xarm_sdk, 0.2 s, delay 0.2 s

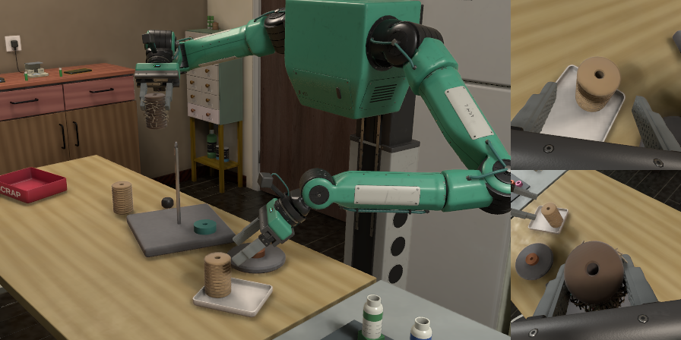R 568 -142 341, 42 63 -65, 83 -55 -1, 51. L 585 268 109, 63 -43 -64, -56 -83 1, 82. Base. Camera 1204 1216 659, -54 -78 -32, -82 57 0
right.set_servo_cartesian([567.8, -142.3, 341.0, -179.5, -49.4, 55.9])
right.set_gripper_position(392)
left.set_servo_cartesian([584.9, 268.3, 109.0, 179.0, -50.0, -33.0])
left.set_gripper_position(636)
base.move(0.0, 0.0, 0.0)

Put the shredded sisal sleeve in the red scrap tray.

right.set_servo_cartesian([609.5, -235.8, 321.6, -179.9, -49.9, 47.4])
right.set_gripper_position(372)
left.set_servo_cartesian([584.9, 268.0, 109.2, 179.0, -49.9, -33.0])
base.move(0.0, -0.1, 0.0)
